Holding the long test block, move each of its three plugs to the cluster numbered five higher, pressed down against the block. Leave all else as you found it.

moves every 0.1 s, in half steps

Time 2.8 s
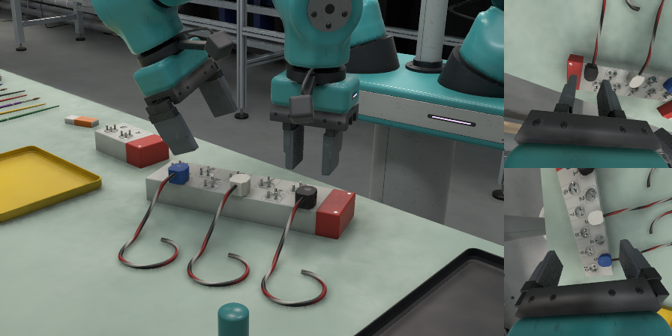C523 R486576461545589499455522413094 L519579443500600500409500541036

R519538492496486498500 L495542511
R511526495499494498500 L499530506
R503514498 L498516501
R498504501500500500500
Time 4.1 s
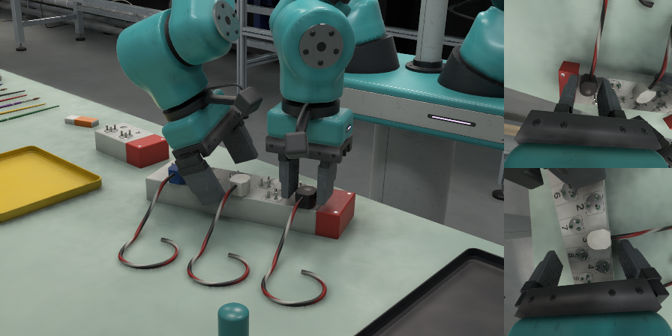C523 R494593460546589501461521410094 L518589444500600500408500540036

R512522499 L500506500
R507514500 L500504500
R503506501
hold
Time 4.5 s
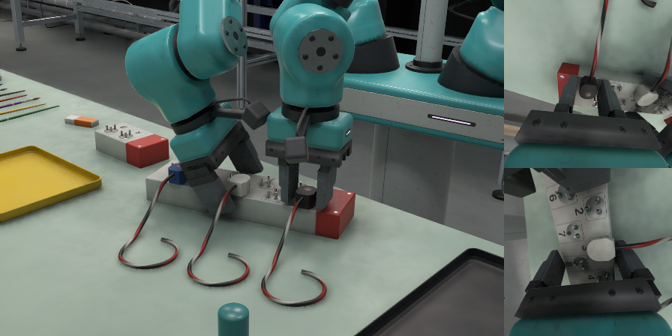C523 R496597460546589501461521410084 L518591444500600500408500540036

R500500500498500501478 L500500500500500500477
R500500500
hold
hold
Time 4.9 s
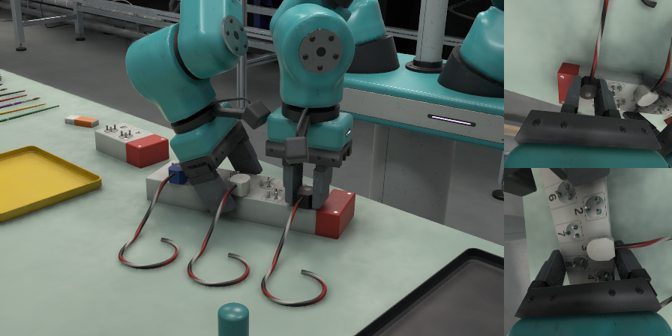C523 R496597460546589500461520410079 L518591444500600500408500540025

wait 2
R500508500 L500498500
R500516500 L500496500
R500520500 L500492500
R500522500 L500486500
L500478500
R500524500 L500472500
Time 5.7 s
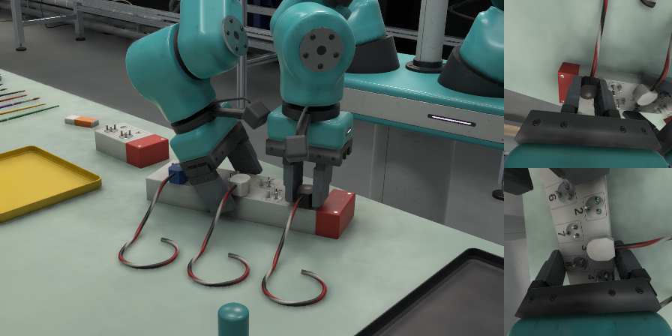C523 R496597460546589500461520410079 L518590444500600500408500540025

L500470500
L498478501
R500520500 L496494515
R500518500 L494500531
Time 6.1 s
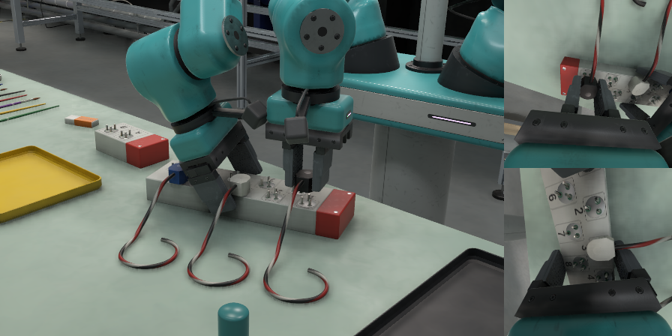C523 R496597460546589500461520410079 L518585446500600500408500540025

R500516500 L492500539
R500514500 L492500539
L493504526
L497506514
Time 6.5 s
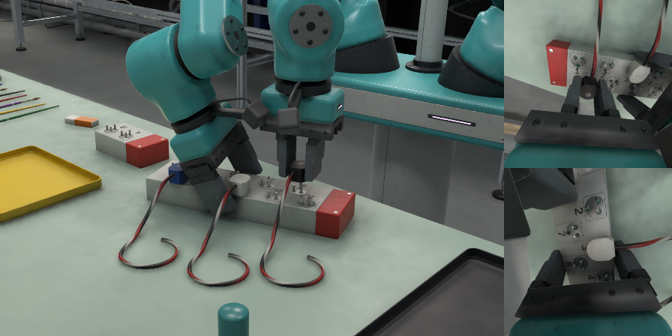C523 R496597460546589500461520410079 L516586453500600500408500540025

L499506506
L498506501
L500506500
hold
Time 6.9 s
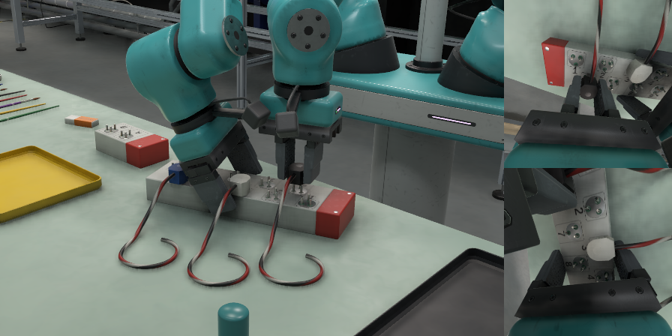C523 R496597460546589500461520410079 L516587454500600500408500540025

L500502500
hold
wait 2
L499504498
L499506498
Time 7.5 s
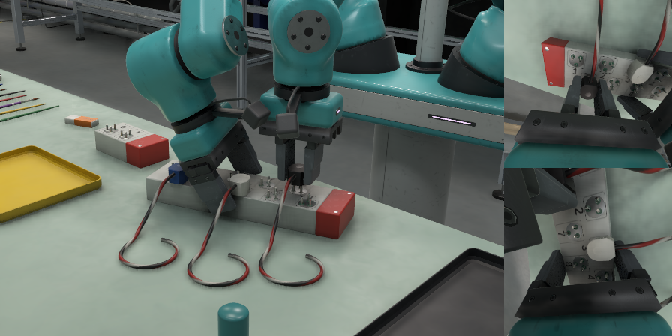C523 R496597460546589500461520410079 L516587454500600500408500540025

L499508498
L500510500
L500512500
R500514500502500499500 L500512500
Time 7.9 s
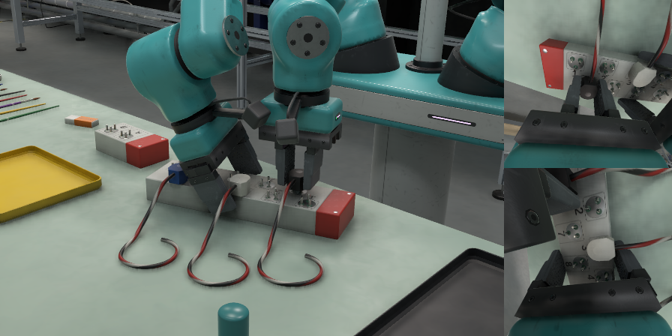C523 R496597460546589500461520410079 L516589454500600500408500540025

L500510500
hold
hold
L500516500
L501522502
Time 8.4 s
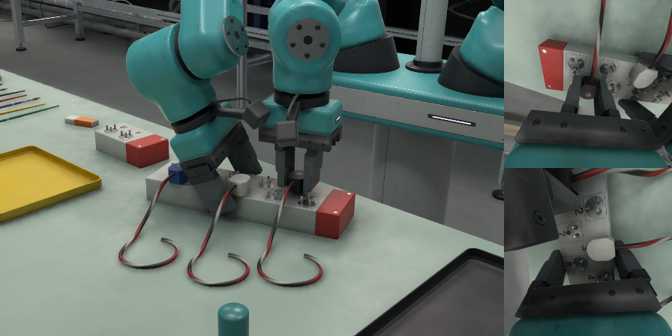C523 R496597460546589500461520410079 L516589454500600500408500540025

L502526503
L502528503
R500510500 L502522503
R500506500
L501514502
L501504502
L500500500
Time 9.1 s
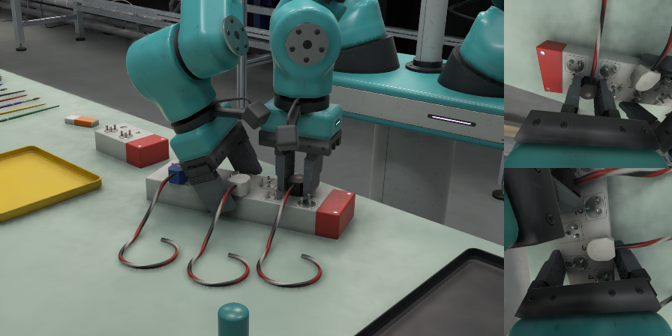C523 R496597460546589500461520410079 L516591454500600499408500540025

L500496500
L500494500
hold
hold
R500500500500500500500 L500500500
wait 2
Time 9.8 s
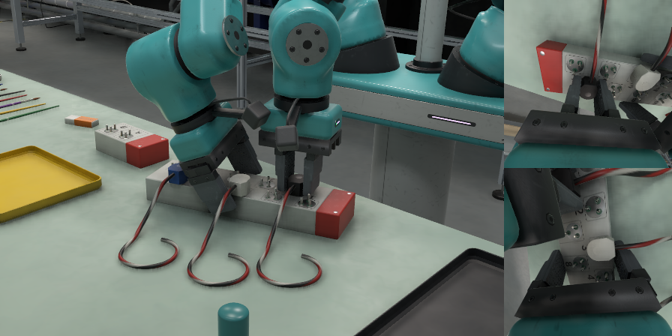C523 R496597460546589500461520410079 L516591454500600500408500540025

hold
R500500500500500500515 L500500500500500500512
hold
hold
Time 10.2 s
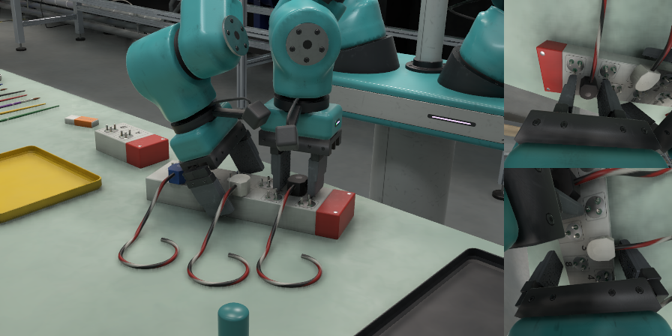C523 R496597460546589500461520410094 L516591454500600499408500540037

hold
R496492501 L500494500
R486474500502500499500 L500478500
R474458501 L500466500
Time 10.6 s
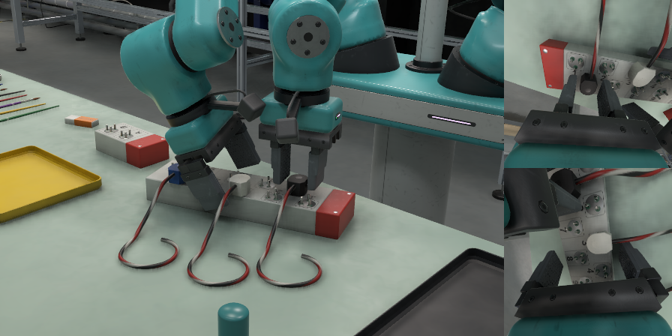C523 R495594460546589501461521410094 L516589454500600500408500540037

R469446501 L500466500500504500500
R471444500500504500460 L501472497499508503500
R479454497502512503460 L503480493500516507500
R491474497505520504460 L504490492501522509500
